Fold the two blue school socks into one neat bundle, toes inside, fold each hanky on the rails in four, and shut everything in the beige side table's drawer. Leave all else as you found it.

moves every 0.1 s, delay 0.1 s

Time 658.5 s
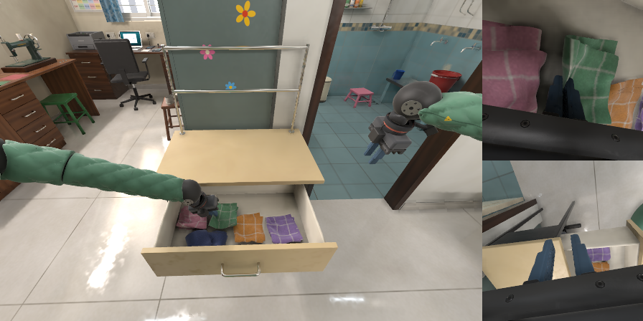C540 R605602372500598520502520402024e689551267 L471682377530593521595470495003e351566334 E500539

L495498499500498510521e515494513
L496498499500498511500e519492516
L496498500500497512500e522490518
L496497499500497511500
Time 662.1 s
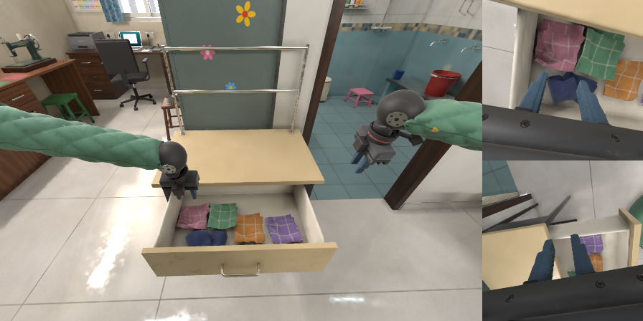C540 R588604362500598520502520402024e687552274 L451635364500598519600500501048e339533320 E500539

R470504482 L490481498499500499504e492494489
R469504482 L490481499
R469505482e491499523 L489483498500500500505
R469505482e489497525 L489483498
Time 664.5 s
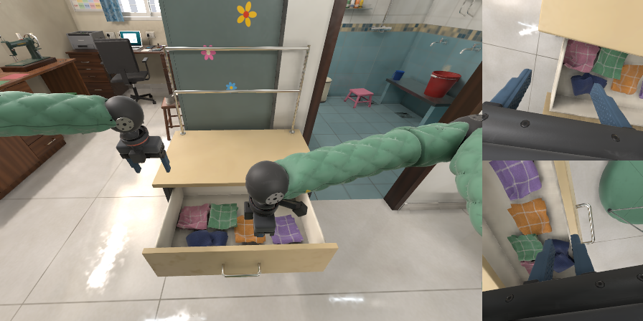C540 R511629323500599512501512401024e633565343 L428609368501599516600499502089e323528294 E500539

R483517482e475519513 L487490504499500500507
R486516484e479516510 L485487505
R488519483e481518508 L483487505499500501507
R490523483501500500500e482521507 L480487506
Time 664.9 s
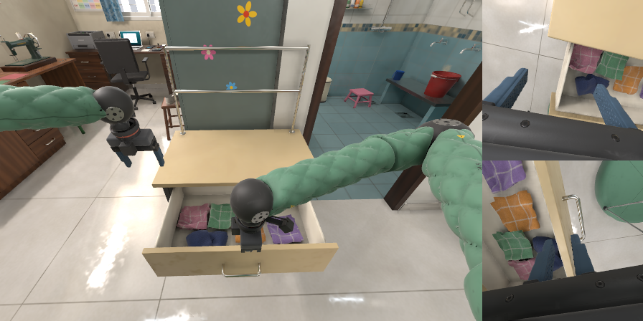C540 R504636317500599511502511401024e623571348 L421604371500599514600499502103e320528289 E500539

R491525484502500500500e483522506 L478486508499500500505
R493526484502500501500 L476487508499500500500
R495522486502500501500 L478488507499500500500
R498517489502500500500 L484490505
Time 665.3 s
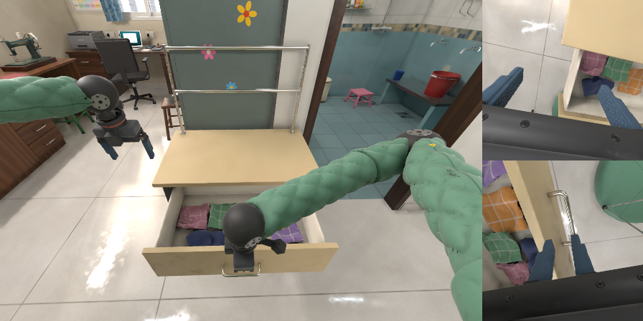C540 R501647311500599513502513401024e616580350 L411599374501599513600499502108e318529284 E500539

R499511493 L490492502
R500506496 L495495501
hold
hold
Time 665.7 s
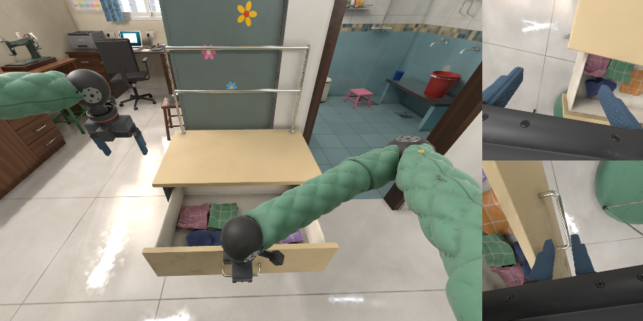C540 R500650309500599515502515401024e615583350 L408597375501599513600499502108e317530282 E500539

hold
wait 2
R502499499 L503498499
Le504496507
hold
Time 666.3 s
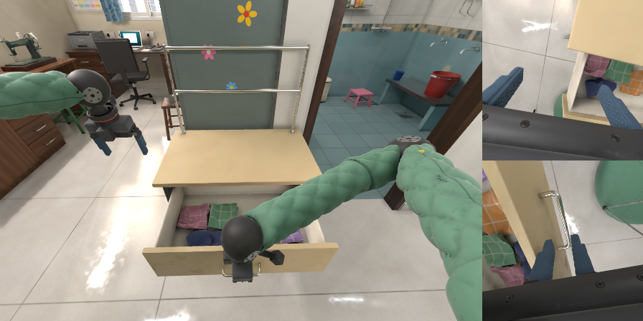C540 R501650309500599515502515401024e615583350 L409597375500599513600499502108e317530283 E500539

hold
hold
hold
R501501499501500500500
R501503498502500500500
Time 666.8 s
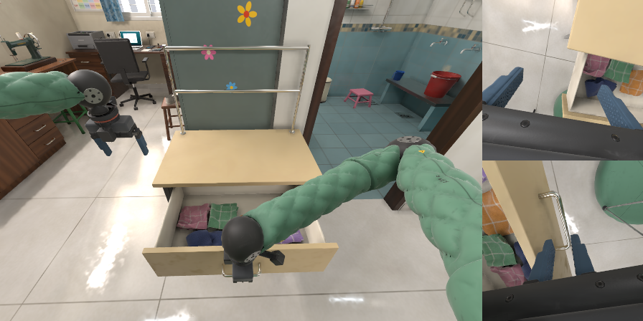C540 R501651309500599515502515401024e615583350 L409598375500599513600499502108e317529282 E500539

R501505498503500500500
R500505499503500501500
R501505498503500501500
R501505498503500500500
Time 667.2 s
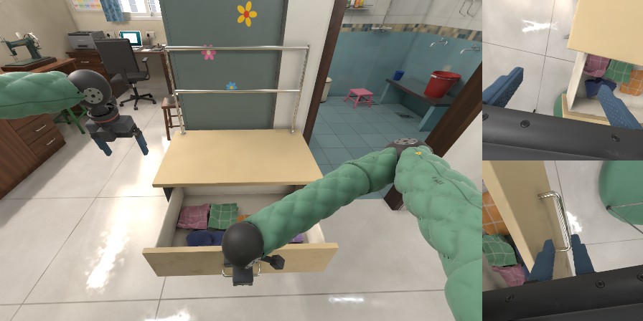C540 R501653309500598519502519402024e614585350 L409597375501599513600499502108e317529282 E500539

R501505498503500500500
R501505499503500500500
R501504499503500500500
R501504499503500500500
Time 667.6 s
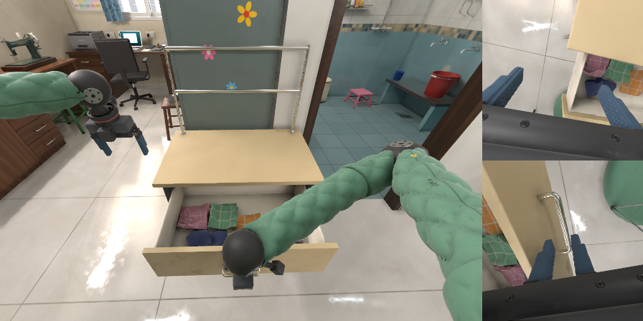C540 R501656309500597523502523403024e612587350 L409597375500599513600499502108e317529282 E500539

R500504499503500500500
R500505499503500500500
R501505499
R501505499503500500500
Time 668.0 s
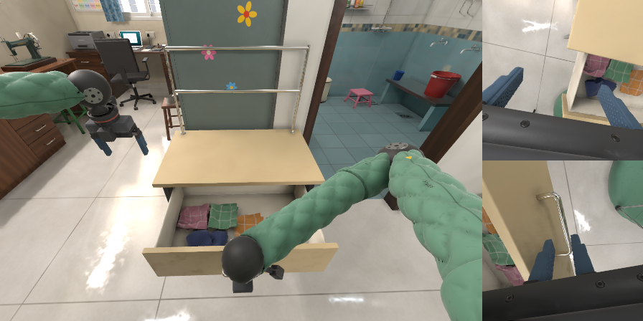C540 R501658309500596526502526404024e611589350 L409597375501599513600499502108e317529282 E500539

R501505499
R500505499503500500500e498501502
R501504500503500501500
R501504499503500500500
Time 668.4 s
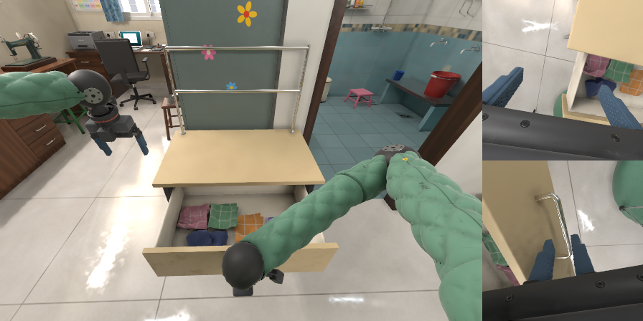C540 R501660309500595530502530405024e610590350 L409597375500599513600499502108e317529282 E500539

R501505499503500500500
R500505499503500500500
R501505500503500500500
R501505500503500500500
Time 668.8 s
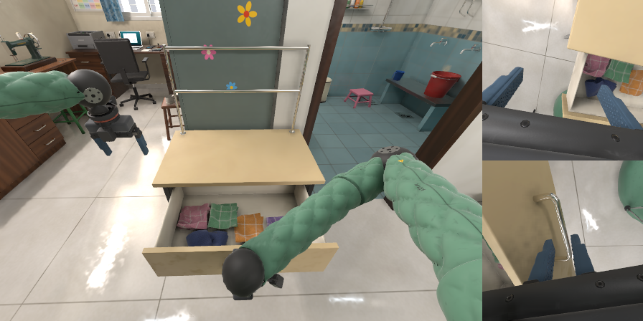C540 R501663309500594534502534406024e608592350 L409597375500599513600499502108e317529283 E500539

R501504500503500501500
R501504500503500501500
R501505500503500500500
R500505500504500500500
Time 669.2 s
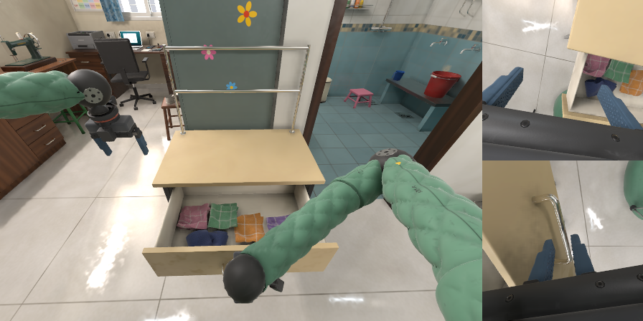C540 R501665309499592538502538408024e608594350 L409597375500599513600499502108e317529283 E500539

R500504500504500500500
R501504500504500500500
R501505500505500500500
R501505501505500500500
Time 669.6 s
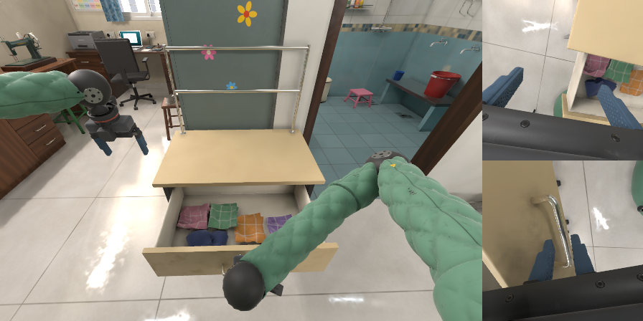C540 R501667310500590544502544410024e606596350 L409597375500599513600499502108e317529283 E500539

R501504501504500500500
R501504501504500500500
R500504501505500501500
R500504501505500501500
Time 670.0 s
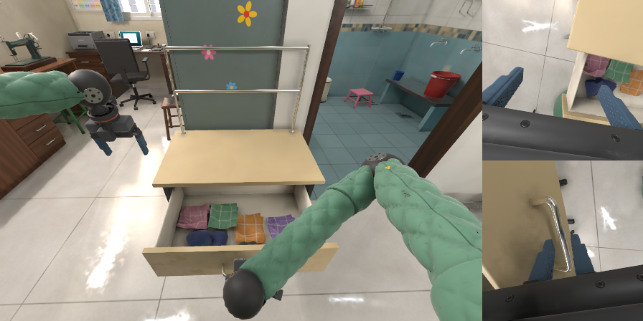C540 R501670310499587549502549413024e604598350 L409597375500599513600499502108e317529283 E500539

R501504502505500500500
R501504502505500500500
R501504502505500500500
R501504501504500500500e494499502
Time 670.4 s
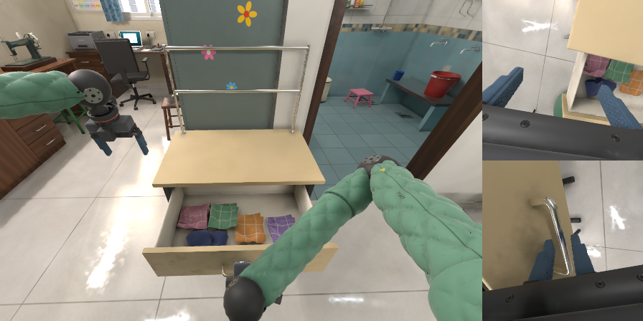C540 R501672312499583555502555417024e602599350 L409597375500599513600499502108e317529283 E500539

R501504501504500500500e496499502
hold
hold
hold
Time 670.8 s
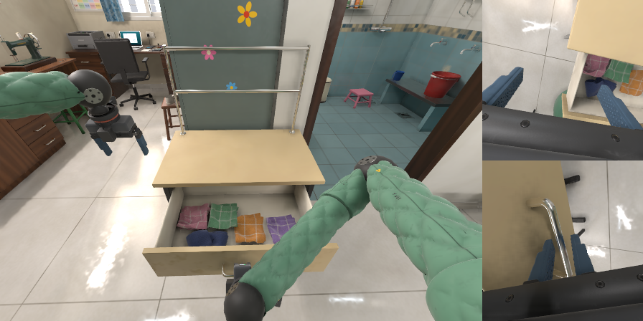C540 R501673312499581558502558419024e600600351 L409598375500599513600499502108e317529283 E500539

R501499499500500500493
hold
hold
R500499499500500500493
hold
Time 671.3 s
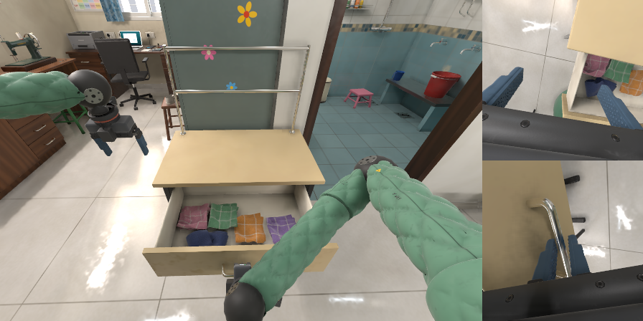C540 R501673312499581558502558419011e600600351 L409598375500599513600499502108e317529283 E500539

R500499499500500500496
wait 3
R501499498500500501497
hold
hold
R501499500
R501499502
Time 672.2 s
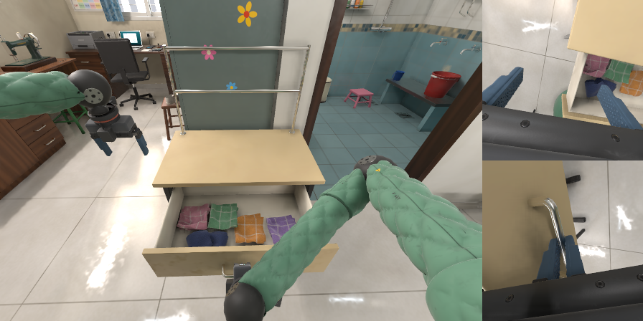C540 R501673312499581558502558419010e600600351 L409598375501599513600499502108e317529283 E500539

R501499505
R500499510500501500500
R500499514500501500497
R500499517
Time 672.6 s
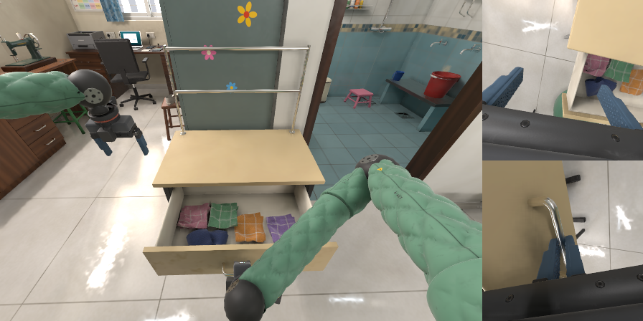C540 R501673315499582558502558418010e602598351 L409597376500599513600499502108e317529283 E500539

R500499518
R500499519
R500499519
R500499519501501501497
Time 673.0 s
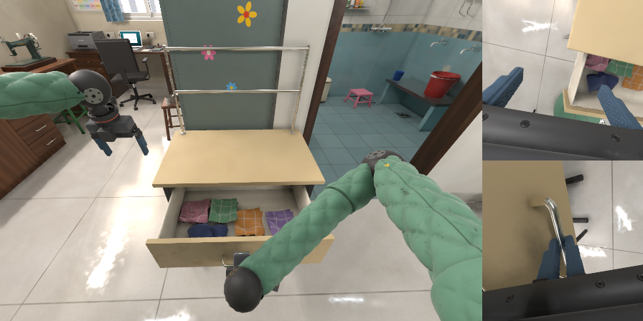C540 R501673322499582558503558418010e605594351 L409598376500599513600499502108e317529283 E500539

R500499519501501501497
R500499520
R500499520
R500499519
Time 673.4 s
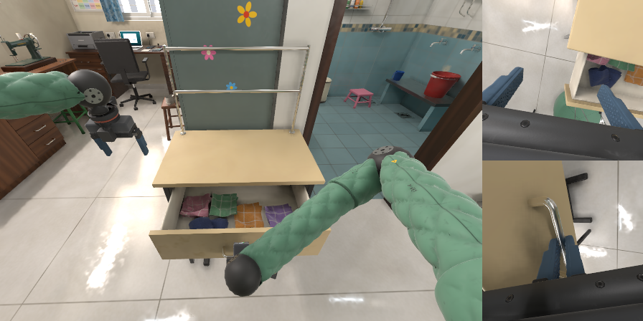C540 R500673330499582558502558418010e608590351 L409598376500599513600499502108e317529283 E500539

R500499518
R500499518500501501497
R501499518500501500497
R501499519
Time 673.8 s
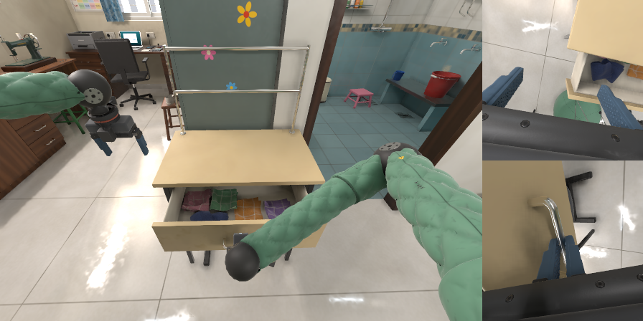C540 R500673337499582557502557418010e611587351 L409598376500599513600499502108e317529283 E500539

R500499518
R500499519
R500499519501501501500
R501499518
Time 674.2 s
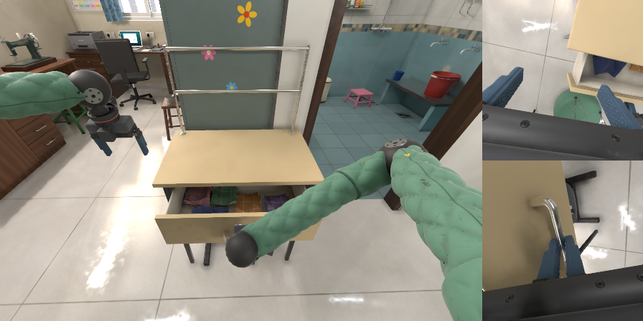C540 R500673345499582557503557418010e612585351 L409598375500599513600499502108e317529283 E500539

R501499518
R501499518
R501499518
R501499519
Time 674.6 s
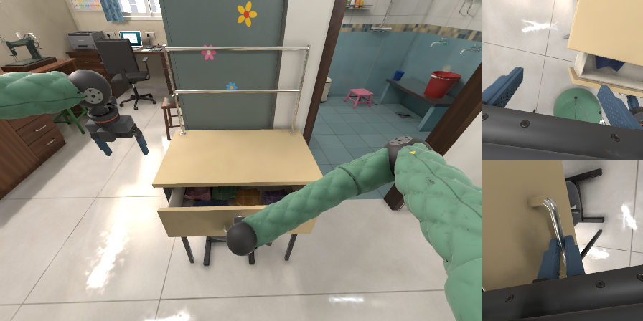C540 R500673352499582558502558418010e614583350 L409598375501599513600499502108e317529283 E500539

R501499519
R501499518
R501499518
R501499518
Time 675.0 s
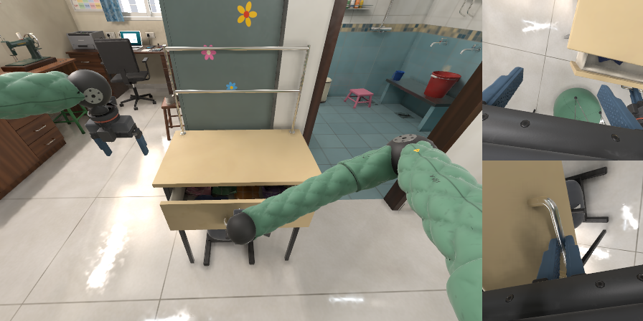C540 R500673360499582558502558418010e615581350 L409598375500599513600499502108e317529283 E500539

R501499518
R501499518
R501499517
R501499515
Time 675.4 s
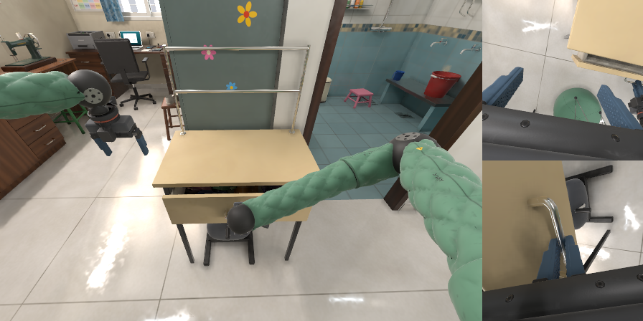C540 R500673367499582558502558418010e616580350 L409598375500599513600499502108e317529282 E500539

R501499513501501500497
R501499509501501500497
R501499506
hold
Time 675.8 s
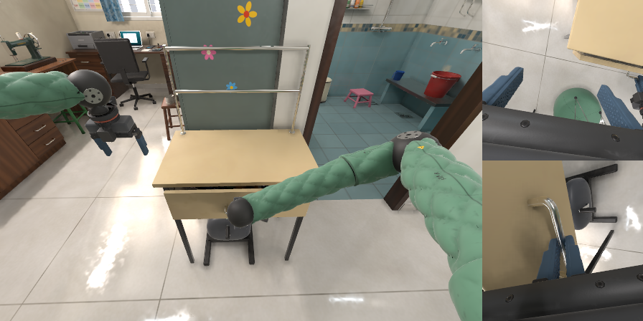C540 R500673372499582558503558419010e616579350 L409598375500599513600499502108e317529282 E500539

hold
R501499499500501500497
R501499499500501500497
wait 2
R501499500
R501499502
R501499505
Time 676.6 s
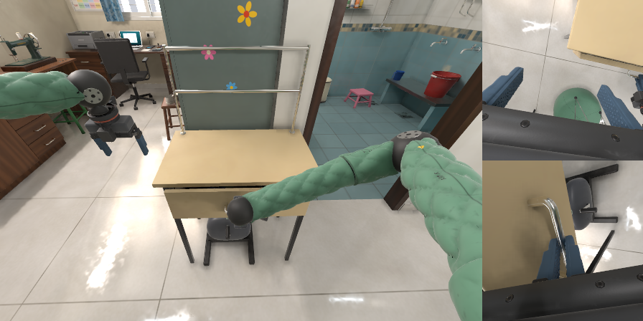C540 R500673373499582558502558418010e616579350 L409597375500599513600499502108e317529282 E500539

R501499506500501501497
R501499506500501501497
R501499505
R501499505
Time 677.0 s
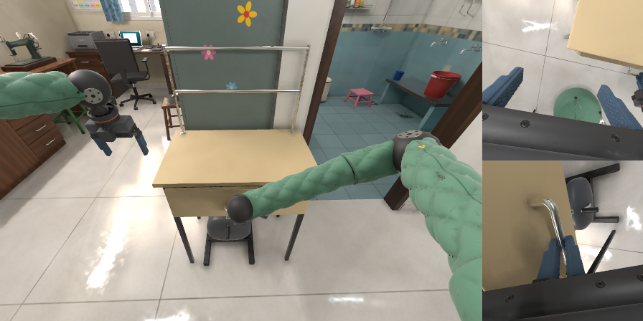C540 R499673375499582558502558418010e616579350 L409598375500599513600499502108e317529282 E500539

R501499505
R501499505
R501499504501501500500
R501499503
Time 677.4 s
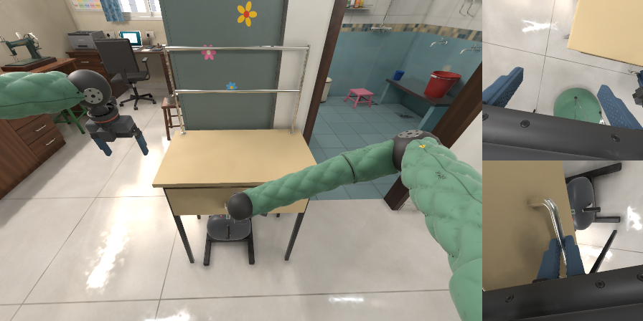C540 R499673377499582558502558418010e616578350 L409598375500599513600499502108e317529282 E500539

R501499503
hold
R502499502
R502499502
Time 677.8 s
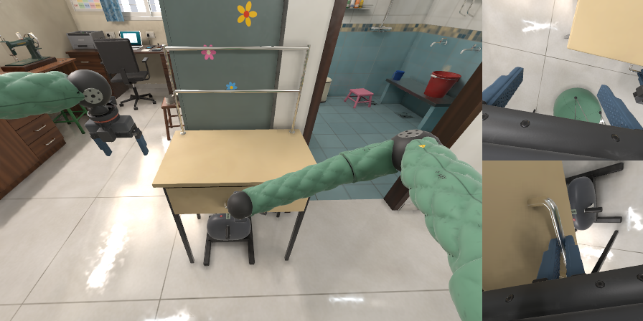C540 R499673379499582558502558419010e616578350 L409598375500599513600499502108e317529282 E500539

R502499503
R502499502
R501499502
R501499502500501500497
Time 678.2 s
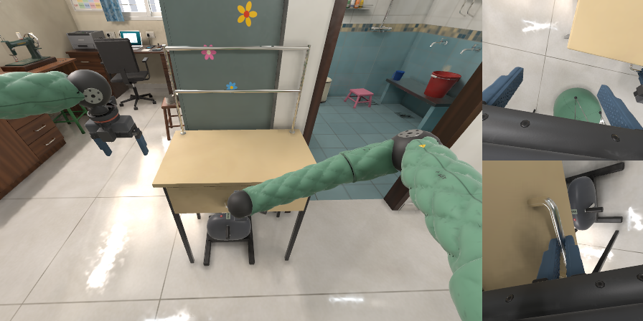C540 R499673380499582558502558419010e616578350 L409598375501599513600499502108e317529282 E500539

R501499503500501500497
R502499503
R502499504
R501499499500500500500
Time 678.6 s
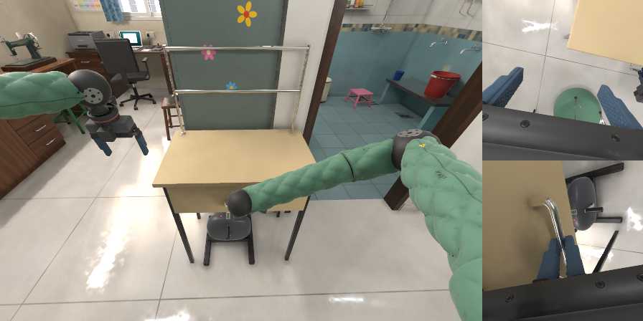C540 R499673380499582557502557418010e616578351 L409597375500599513600499502108e317529282 E500539

hold
hold
hold
hold
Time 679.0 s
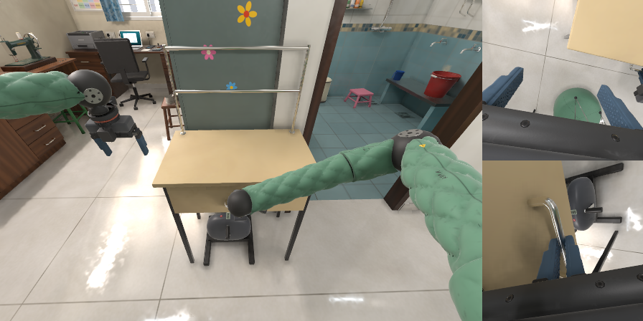C540 R499673380499582557503557418010e616578350 L409598375500599513600499502108e317529282 E500539

R501499500
R501499500501501501510
hold
hold
hold
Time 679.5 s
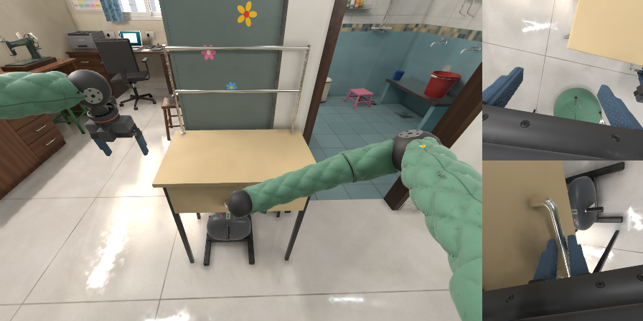C540 R499673380499582558502558418020e616578350 L409598375500599513600499502108e317529282 E500539

R501499499500500500506
hold
hold
R500495496
R501491493
